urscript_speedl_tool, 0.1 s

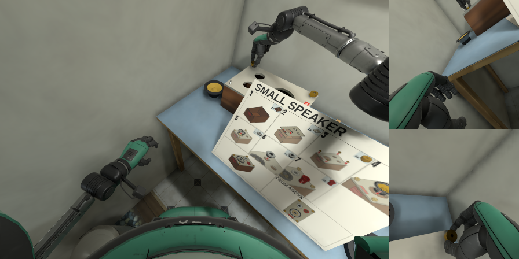R 264 370 615, 1 100 0, -8 0 100, 11, tips 15 28 124, 15 62 126, 6 45 62, -10 43 56, -22 42 51. L -176 533 247, 15 91 39, -35 41 -84, 46, tips 15 -17 124, 21 -77 125, 4 -77 125, -13 -77 121, -27 -79 109. Base. Head 0 50. Camera 527, -1 83 56, 100 1 0

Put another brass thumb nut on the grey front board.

speedl(in_tool([-0.002, 0.003, 0.005, 0.00, 0.00, 0.00]), a=5) # right
rq_move(255) # right
set_thumb([0.000, 0.000, 0.000]) # right
set_index([0.000, 0.000, 0.000]) # right
set_middle([0.000, 0.000, 0.000]) # right
set_ring([0.000, 0.000, 0.000]) # right
set_little([0.000, 0.000, 0.000]) # right
speedl(in_tool([0.000, 0.000, 0.000, 0.00, 0.00, 0.00]), a=5) # left
rq_move(133) # left
set_thumb([0.000, 0.000, 0.000]) # left
set_index([0.000, 0.000, 0.000]) # left
set_middle([0.000, 0.000, 0.000]) # left
set_ring([0.000, 0.000, 0.000]) # left
set_little([0.000, 0.000, 0.000]) # left
set_base([0.000, 0.000, 0.00])
set_head([0.00, 0.00])
